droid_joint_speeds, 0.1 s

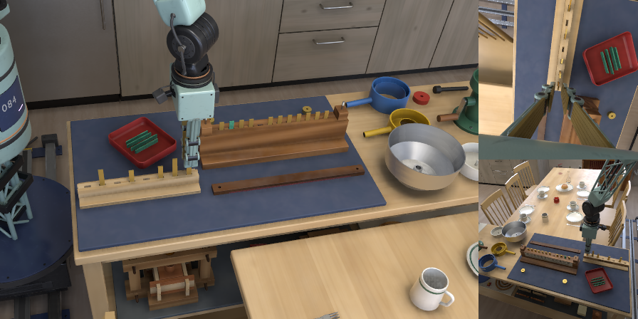R joints 8 40 117 0 23 -37, 698 -89 113, -1 0 -100, -50 87 0, 18. Torso joints 166. Base. Camera 1019 -1042 1081, -14 70 -69, 96 27 8

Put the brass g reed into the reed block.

[-0.01, 0.08, 0.00, -0.01, -0.07, 0.01, 0.90, 0.000, 0.000, 0.000, 0.00]
